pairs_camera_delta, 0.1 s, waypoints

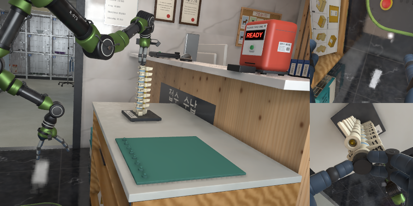R -65 -213 1341, -10 98 20, -8 19 -98, 19, tips 0 -19 128, 12 16 130, -12 18 130. L -533 260 1293, 13 94 31, -89 24 -38, 126, tips 0 75 145, 12 -74 147, -12 -74 147. Base. Camera 1118, 9 -97 -21

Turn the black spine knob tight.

R: position x=-2 y=-1 z=+0 rotation rx=+1.7 ry=-13.7 rz=-2.9 grip=+3 thumb thumb_x=+0 thumb_y=-1 thumb_z=+0 index index_x=+0 index_y=+1 index_z=+0 middle middle_x=+0 middle_y=+1 middle_z=+0 | L: position x=+0 y=+0 z=-1 rotation rx=+0.3 ry=+0.2 rz=-0.3 | base forward=+0 left=+0 turn_left=+0.0
